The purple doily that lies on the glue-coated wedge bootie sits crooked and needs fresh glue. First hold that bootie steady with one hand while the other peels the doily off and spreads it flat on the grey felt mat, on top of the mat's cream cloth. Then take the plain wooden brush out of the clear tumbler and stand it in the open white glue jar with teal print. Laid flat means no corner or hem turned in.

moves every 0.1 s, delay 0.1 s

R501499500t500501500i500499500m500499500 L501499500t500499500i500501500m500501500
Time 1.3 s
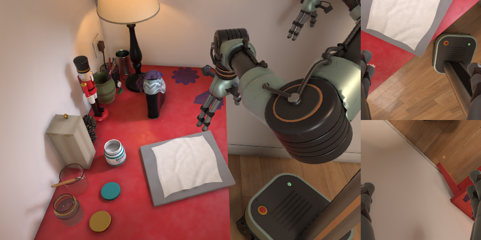C548 R630649515500600500423500436126t500425646i512574647m488574647e678616457 L531646391500600500577500564126t500575645i512426647m488426647e547570315

R494498498498504503500t500509500i500491500m500491500 L498496504501506501500t500491500i500509500m500509500
R482497496495510508500t500512500i500488500m500488500 L493492510502515502500t500488500i500512500m500512500
R473496496493514511500t500511499i500489499m500489499 L489488515502524503500t500489500i500511500m500511500
R469495496491516513500t500508499i500490499m500490499 L485486520502530503500t500492500i500510500m500510500
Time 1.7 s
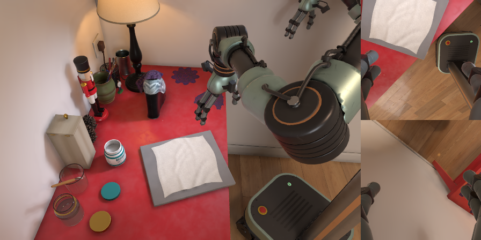C548 R622648513490599495417489446108t500437646i512562647m488562647e676615459 L528643395498600502588501547109t500564646i512438647m488438647e548574317

R467496495490517513500t500506500i500489500m500489500 L482485522502533503500t500494500i500504500m500504500
R467495494489517512500t500506500i500489500m500489500 L481484523502534504500i500504500m500504500
R468495493489517512500t500506500i500495500m500495500 L481484522502535505500t500498501i500506500m500506500
R469494494488517512500t500507500i500496500m500496500 L482484522502535505500t500501500i500502500m500502500
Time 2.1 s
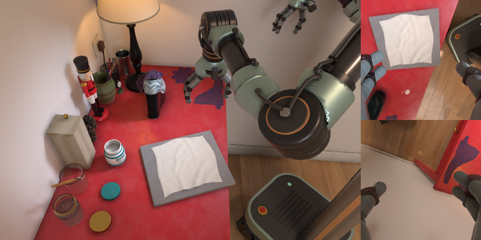C548 R607646510471594484410467472089t500445646i512550647m488550647e673614461 L519637405495600507600505499097t500558646i512444647m488444647e548585326

R469494494487516511500t500499500 L482484522502535505500t500496500i500504500m500504500
R470494494487516511500t500505501i500491500m500491500 L482484522501535505500t500483500i500512501m500512501
R471494495486516510500t500502500i500499500m500499500 L481484522500535505500t500500499i500498500m500498500
R471494495485515510500t500506500i500497500m500497500 L481484522500535505500
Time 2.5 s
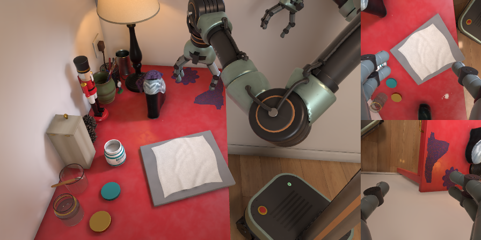C548 R593644508452584476413451502079t500449646i512545647m488545647e671614463 L510630415494599512586511450080t500549646i512451648m488451648e547592338

R472493496485515510500t500502499i500503500m500503500 L482484522501535505500t500508499
R473493495485515509500 L482484522501535505500
R473492496484515508500 L482483522500535505500
R474491497483514508500 L482483523500535505500
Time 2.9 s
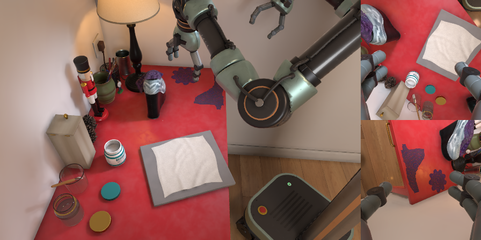C548 R580641506437571470423445532079t500451645i512547647m488547647e668613463 L502624424494599516550516415095t500557646i512444647m488444647e544596352

R475491498482513508500 L482483523501535505500
R476492498482513508500 L483483523501535506500
R476491499482513507500 L483482524501535506500
R477490500482513506500 L483482524501535506500
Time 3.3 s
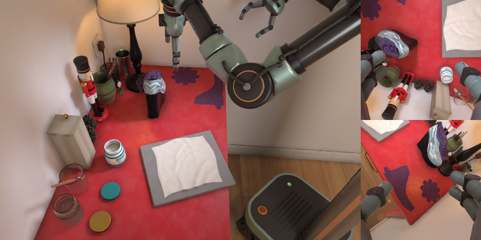C548 R569637505424556467437450560080t500451645i512548647m488548647e665612464 L493617434496598519501519402095t500557645i512444647m488444647e541595367

R478490501481512506500 L482482523501535506500
R479491501481511506500 L483483523501534507500
R479490503480511506500 L484482524501535507500
R479490504480511505500 L484481524501535507500
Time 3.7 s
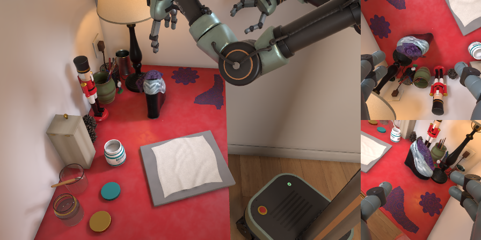C548 R558633506414539467453467582080t500451645i512548647m488548647e662610466 L485610445499598522450518415095t500557645i512444647m488444647e537589382

R480490504480511505500 L485481523501534507500
R480489504479510505500 L485481523501535507500
R483491504481509504500 L486482522500535508500
R485492505484508504500 L486482521501534508500
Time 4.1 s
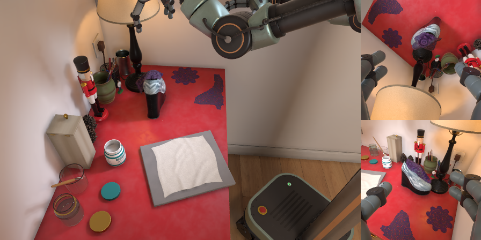C548 R549629508408524470467491594080t500451645i512548647m488548647e658608467 L478603455501597523414513451095t500557645i512444647m488444647e534579395

R490494503488506503500 L487481521501534508500
R497496501 L489481519500533508500
L492483516500529507500
L495487512500523506500
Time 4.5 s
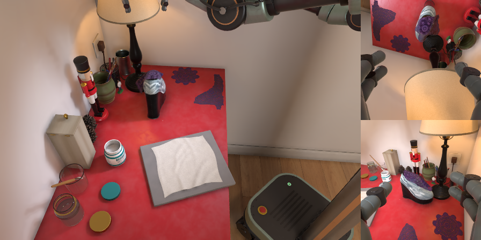C548 R546627509406519473472500596080t500451645i512548647m488548647e656608467 L472596463502597522400503495095t500557645i512444647m488444647e532567405

L497491507500515504500
hold
hold
hold
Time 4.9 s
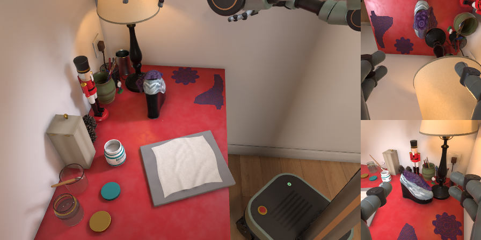C548 R546627509406519473472500596080t500451645i512548647m488548647e656608467 L471594465502598522400500509095t500557645i512444647m488444647e531563407

hold
hold
R503498499 L504498499
L504497499
hold
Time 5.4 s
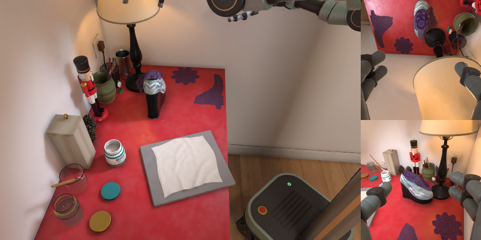C548 R546627509406519473472500596080t500451645i512548647m488548647e657608467 L472594465502598522400500509095t500557645i512444647m488444647e532563407

hold
hold
L502500500
R502502500e499503502 L502503500e500502501
R502507500e499508502 L502507499e500507501
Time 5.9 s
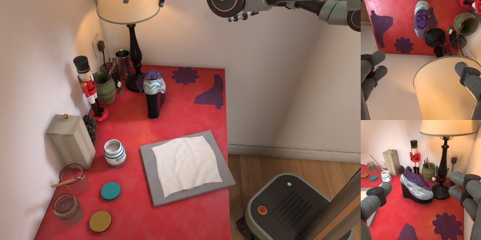C548 R546627509406519473472500596080t500451645i512548647m488548647e657608467 L472594465502597522400500509095t500557645i512444647m488444647e532564407

R501512500e499513502 L502512499e500512501
R501516499e498516502 L502516499e500515501
R501521499e499518502 L502520499e500518501
R501525499e499519503 L502524499e500521501
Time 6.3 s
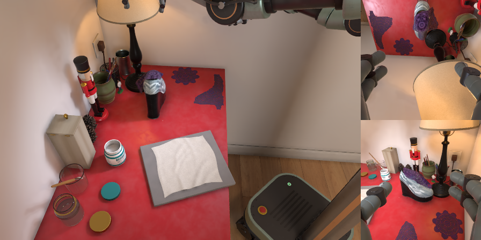C548 R546634509406519473472500596080t500451645i512548647m488548647e657615467 L472601465502597522400500509095t500557645i512444647m488444647e532571407

R501525500e499520503 L502525500e500521501
R502521500e499520502 L502522500e500520501
R502519500e499520502 L502520499e500519501
R502519500e499520502 L502519499e500518501
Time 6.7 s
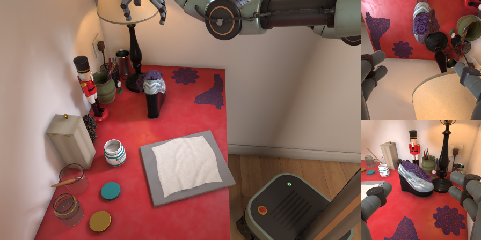C548 R546644509406519473472500596080t500451645i512548647m488548647e657625467 L472611465502597522400500509095t500557645i512444647m488444647e532581407

R501520499e499520502 L502519499e500519501
R501521499e499521502 L502520499e500520501
R501521499e499521502 L502521499e500520501
R502520500e499520502 L502520499e500519501
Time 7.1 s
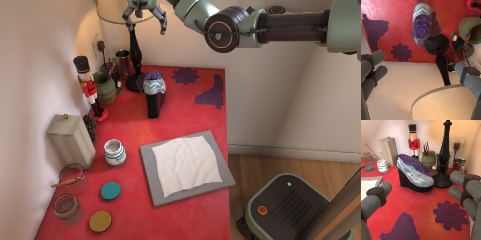C548 R546654509406519473472500596080t500451645i512548647m488548647e656634467 L472620465502597522400500509095t500557645i512444647m488444647e532590407

R502520500e499519502 L502520500e500519501
R502519500e499520502 L502520500e500519502
R501520499e498520502 L502520499e500519502
R501519499e498520502 L502519499e500518501
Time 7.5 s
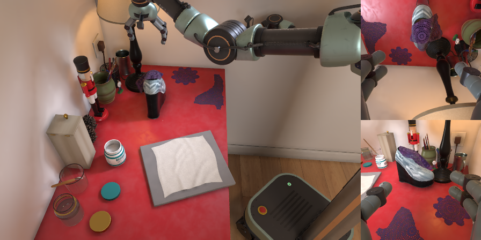C548 R547662509406519473472500596080t500451645i512548647m488548647e657643467 L472630465502597522400500509095t500557645i512444647m488444647e532599407

R501520499e499519502 L502519499e500519501
R501518500e499519502 L502518500e500517502
R501518500e499519502 L502518500e500517502
R501519500e499520502 L502520499e500519501
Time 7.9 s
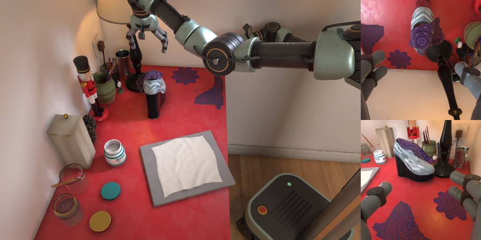C548 R546671509406519473472500596080t500451645i512548647m488548647e656652467 L472638465502597522400500509095t500557645i512444647m488444647e532608407

R502520499e499520502 L502520499e500519501
R501521499e499520502 L501520499e500519501
R501520500e499520502 L501519500e500519501
R501519500e499520502 L502519500e500519501
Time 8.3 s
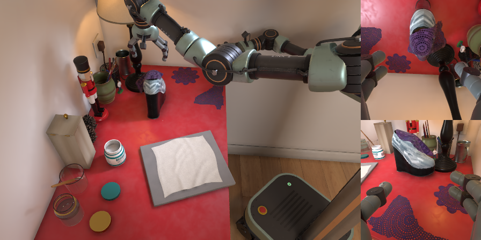C548 R546681509406519473472500596080t500451645i512548647m488548647e656661467 L472647465502597522400500509095t500557645i512444647m488444647e532617407

R502518500e499520501 L502519499e500519501
R502516499e499520501 L502516499e499517502
R501512499e499519501 L502511499e499514502
R501507499e499511501 L501506500e499507502
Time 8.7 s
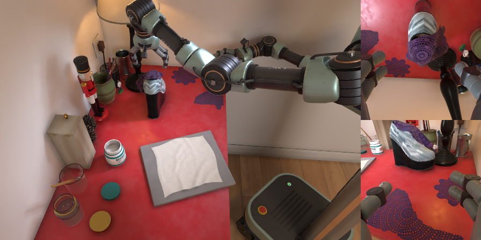C548 R547688509406519473472500596080t500451645i512548647m488548647e657670467 L472655465502598522400500509095t500557645i512444647m488444647e532625407

L501501500
hold
hold
hold
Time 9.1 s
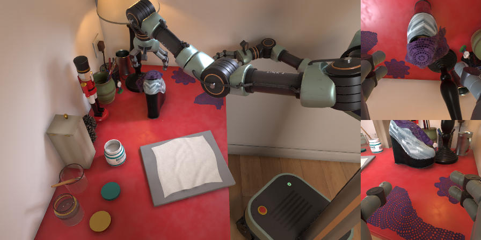C548 R546689509406519473472500596080t500451645i512548647m488548647e657670467 L472656465502597522400500509095t500557645i512444647m488444647e531626407

L502501500
R501499500 L502511502
L502522505
L502529506
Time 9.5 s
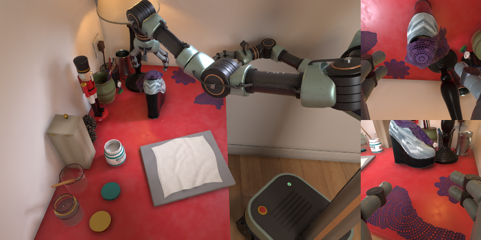C548 R547689509406519473472500596080t500451645i512548647m488548647e657670467 L472660466502597522400500509095t500557645i512444647m488444647e532627408

L501530507
L501532507
L501531506
L502528506
